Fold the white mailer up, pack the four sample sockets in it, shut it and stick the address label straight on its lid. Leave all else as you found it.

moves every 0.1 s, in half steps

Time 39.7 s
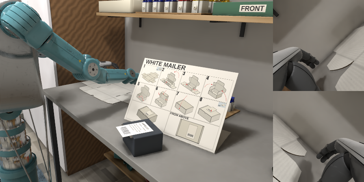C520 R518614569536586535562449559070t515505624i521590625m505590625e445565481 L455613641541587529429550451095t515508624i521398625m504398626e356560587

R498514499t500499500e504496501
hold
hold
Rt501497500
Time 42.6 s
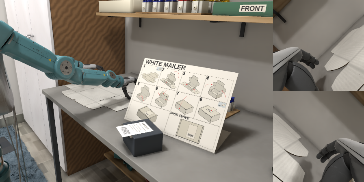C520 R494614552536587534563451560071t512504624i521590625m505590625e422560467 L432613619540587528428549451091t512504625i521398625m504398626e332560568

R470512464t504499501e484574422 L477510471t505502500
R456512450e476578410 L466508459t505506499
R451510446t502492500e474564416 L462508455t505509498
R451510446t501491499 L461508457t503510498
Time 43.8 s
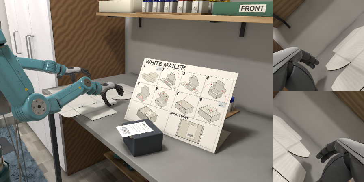C520 R468615524536587535563450560069t516506625i521590625m505590625e407586425 L411613594541587528429550451094t517507624i521398625m504398626e302571565

R457512446 L462510452t502504499
R458514450 L465510455t500504499
R463512457t498489499 L468510460t500503500
R473512470 L478508474t500503500
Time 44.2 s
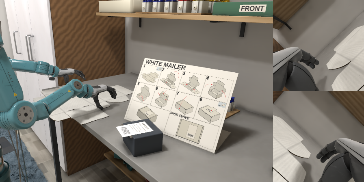C520 R460615514536587535563450560071t515504624i521590625m505590625e400587415 L404613585541587528429550451091t517504624i521398625m504398626e294573562

R487512484t499491499 L489508485t500502500
Lt500502499
Rt500492498 Lt500502499
Lt500502500
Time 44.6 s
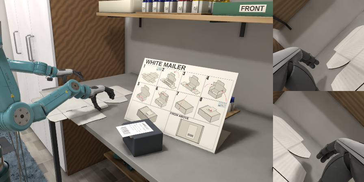C520 R459615512536587535563450560070t515505623i521590625m505590625e399588413 L403614584541587528429550451089t516502624i521398625m504398626e293573561

R497512497t499493499
Rt500495499
R498508499t500498500i500497500m500497500 L500504500
R503494497t500502501i500495500m500495500 L499492504
R508476496502500501500t500503501i500495500m500495500 L501478506e499486517
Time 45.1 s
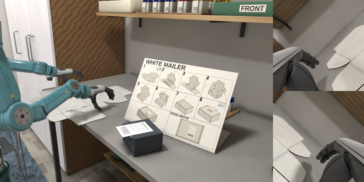C520 R459614512536587534563451560066t515506624i521586625m505586626e400588413 L403613584541587528429549450090t516503625i521398625m504398626e293573562

R514466496504496511500t500505501i500495500m500495500 L503466497497502500500t500503500
R517470496505490522500t500505501i500495500m500495500 L504466483493502502500t499504500
R515484494504486529500t500505500i500495500m499495500 L503478459488504505500t499504500
R512496495506486534500t500504500i500495500m499495500 L504490439484504507500
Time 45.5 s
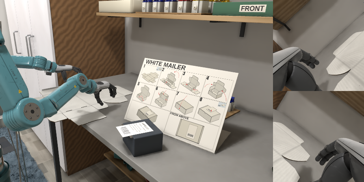C520 R462609511519590539566459563053t515512624i521580625m504580626e410583409 L403607578539589522427545449094t515507624i521398625m504398626e293570565

R509500495506486536500t500504500i500495500m500495500 L505498429481506507500
R509500495506484536500t500504500i500495500m500495500 L507500425480506509500
R511502493506484536500t500504500i500495500m500494500 L506500427480506509500
R511504493506486536500t500504500i500495500m500494500 L506500427481506507500
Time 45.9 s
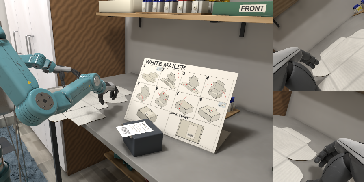C520 R463609510491590543568474569042t515517624i521574625m504573626e423575405 L404607562534594507422533446095t515508624i521398625m504398626e297572564

R511504493506486536500t500504500i500495500m500494500 L506500427481506507500e524508494
R511504493506486536500t500504500i501495500m500494500 L506500427481506507500
R512504495506486536500t500504500i501495500m500494500 L505498429480506509500
R511504496508486538500t500505500i500495500m500494500 L506500427480506509500
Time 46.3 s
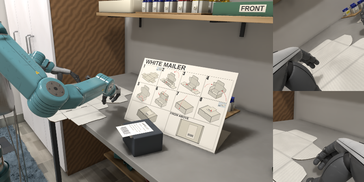C520 R464610509464582544565488575031t515521624i521567625m504566626e433567404 L405607546529595493418521446095t515508624i521398625m504398626e301574562

R509504495508486538500t500505500i500495500m500494500 L506500427481506507500
R509504495507486535500t500505500i500495500m500494500 L506500427481506507500
R508504496507486535500t500505500i500495500m500494500 L505502429481506507500
R510506498506486536500t500505500i500495500m500494500 L507506433482506509500
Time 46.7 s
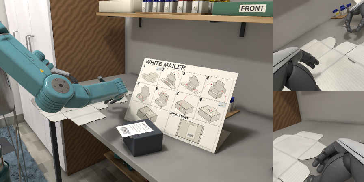C520 R465611508440568543559500581018t516527625i521561626m504558626e435566411 L406607531523595479415509447095t515508624i521398625m504398626e307578557

R508512499506486536500t500505500i500495500m500494500 L504520449486504507500
R506518499504486532500t499505500i500495500m500494500 L504532467492502504500
R500528503500490518500t499505500i500494500m500495500 L500542484496502502500e496506492
R496534505497494503500t500506500i500494500m500497499 L499542494
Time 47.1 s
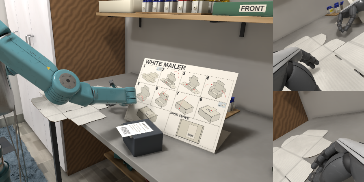C520 R465614508426554539551509585005t515533625i521555626m504551626e437566425 L407614524520594473414503449095t515508624i521398625m504398626e309580553

R496528505t500506500i500495500 L499528502
R499512502t500506500
Rt500506500
Ri500498499
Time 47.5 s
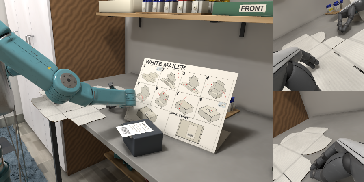C520 R465617508426556538551509586000t515540625i521551626m504550625e437566427 L407616525520594473414504449095t515508624i521398625m504398626e308580553

Rt501511496i499492497m500497499
Rt502522490i498485493m501493496
Rt502515494i499489496m501495498
Rt502506498i500494498m500499500
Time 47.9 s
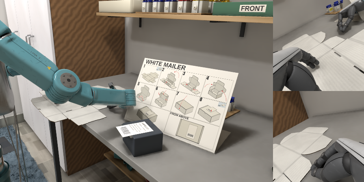C520 R465617508426556538551509586000t514543624i521551626m505549624e437566427 L407616525520594473414504449095t515508624i521398625m504398626e308580553

Rt501500499i501498499m499501500 L500508500
Rt500500499i500499499m499501500 L500518500
L498522499501498496500
Rm501500500 L497516497506498489500
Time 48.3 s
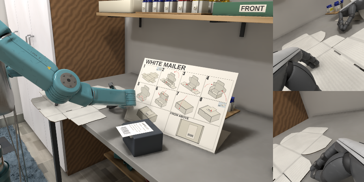C520 R465617508426556538551509586000t514539624i521548625m504550624e437566427 L407619525523594474415506448095t515508624i521398625m504398625e307581552

L495512496512500486500
Rm500499500 L494512495516500484500
L492512494517500483500
L492514494517500480500
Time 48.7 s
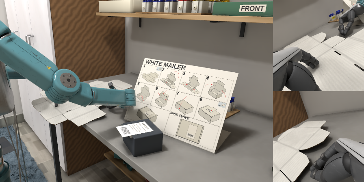C520 R465617508426556538551509586000t514539624i521548625m504549625e437566427 L406618524534593484416521450096t516509624i521398625m505398625e302583549

L492514494518500478500t499499500
L493516496518500478500
Rt501503499i500502500 L494516495518498481500e471510473
L495516496518498481500t498498501m499500500
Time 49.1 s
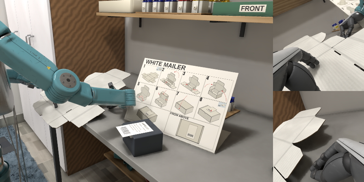C520 R465617508426556538551509586000t514539624i521548625m504549625e437566427 L405617523546588494420539453096t516509624i521398625m505398625e296584544

R489504517502500504500 L497518497513500485500
R472506539505500512500
R461506553507502514500
R457504558507502511500
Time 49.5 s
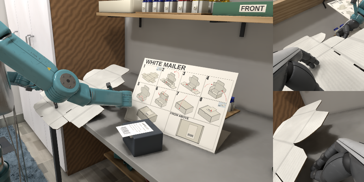C520 R459617516423549541551509586000t514539624i521548625m504549625e435567432 L405617523551586497422544455095t516508624i521398625m504397625e294585542

R457504555505500507500
R457500555
R461500551 Lt498500500m500502501
R466498544
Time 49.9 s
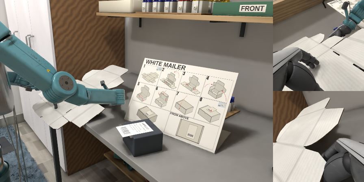C520 R450617526422547541550509586000t514539624i521548625m504549625e431570436 L405617523550586497422544455096t516510624i521398625m504398625e294585542

R466498544
R469498544i501502500 Lt497497500
R476496532 L505518507498498506500
R490496515498496499500 L508520509489498517500t496496500
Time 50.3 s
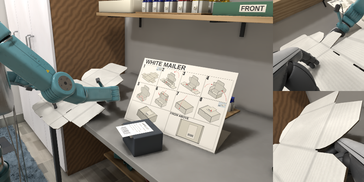C520 R444616534422547541550509586000t514539624i522548625m504549625e428571440 L405617523548588496421541454096t516510623i521398625m504398625e294585542

R501496506496494499500 L509522510484500523500
R505494504496494499500 L509522510480500525500t497495501
R505492504498494499500 L507520511480500527500t496494502m500501501
R503492503498494499500t501503499 L508520509480500527500t496494502
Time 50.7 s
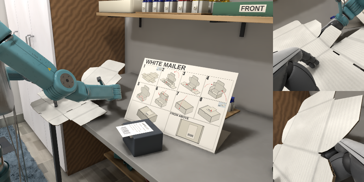C520 R444616534420547537546510588000t512540623i522548625m504549625e429569442 L406618524534593484417521449095t514508624i521398625m505398624e301583547

R503490503497494497500 L506518508479502529500
R503490503497492497500 L505518504477502531500e541484529
R500490503497492497500 L505516504477502531500
R499492504497494497500 L505514504477502531500t502502500m499501502
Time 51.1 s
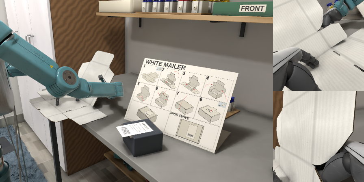C520 R445614534419549532542510590000t511540623i522547624m504550625e431567444 L407618525518594471415500448091t512505625i521398625m505400625e308581552

R491490498494488498500i500502500 L500512503482502524500
R484484492491480495500i500499500m500498500 Lt502503499
R476480488491474492500e518482497 L495520496m498498502
R475478487489472491500i500502500m501499499
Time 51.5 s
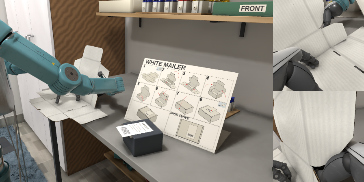C520 R441611531417553519529513595000t512542623i522548625m504550626e433565445 L408617526513594468415494448094t515508624i521398625m505400625e312579554

R476480485489472491500 Lm498497502
R477484486489474491500 Lm498497502
R491496492492488494500t503510496i499494497m500495498 Lm498497502
R514510502500510503500t505524488i498483492m500490495 Lm498497502
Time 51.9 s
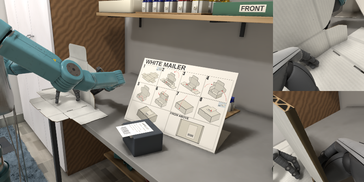C520 R438609529418557507519515597000t513544622i522549624m504550625e435562446 L408617525513594468415494448094t515508624i521398625m504399625e312579554

R529518509506526508500t507535478i497475486m501485492 Lm498496501
R531524513509532510500t506529482i498479488m501488493
R531528513511534509500t506521488i500486492m501490495
R529534511509532508500t504513493i501494497m500493496
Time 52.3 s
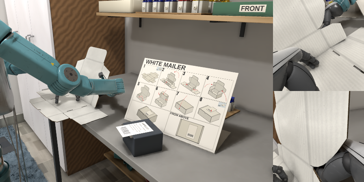C520 R445613532418550529539511592000t511547620i520544623m503551626e433565444 L408617525513594468415494448095t515508624i521398625m504399625e312579554

R522528508508524506500t503505497i502499500m499495498
Rt502497500i502504502m502498499
Rt500493501i500507503m501500500 Lm499496501
hold
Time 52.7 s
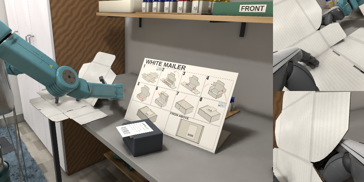C520 R446615533420547536545509589000t512543620i523549625m504551626e431567444 L408617525513594468415494448095t515508624i521398625m504399625e312579554

hold
Rt500499501i499499500m500499500 Lm498495501
Rt502516494i498488495m500494497
R504504501t504530484i496478488m501489493
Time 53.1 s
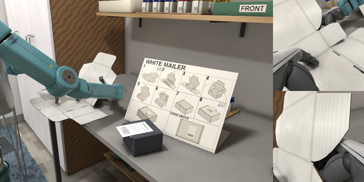C520 R446615533420547536545509589000t512546620i523545624m503550625e431567444 L408617525513594468415494448095t515508624i521398625m504399625e312579554

Rt505532480i496478486m501487492
Rt503521487i498488492m502490494
Rt502513493i500493497m501491496 Lm499495501
Rt501506496i502499501m500492497
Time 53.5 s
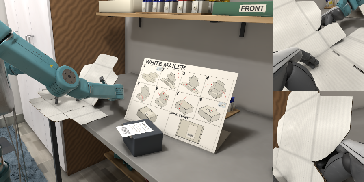C520 R447615533420547536545509589000t509549618i518542622m501553626e431567445 L407617525513594468415494448095t515508624i521398625m504399625e312579554

Rt502499499i505503502m503495498
R505502497500500497500t501492502i505508503m502497499
R513498482500502487500t499492502i503507503m501498499
R520494467499504479500i502508503
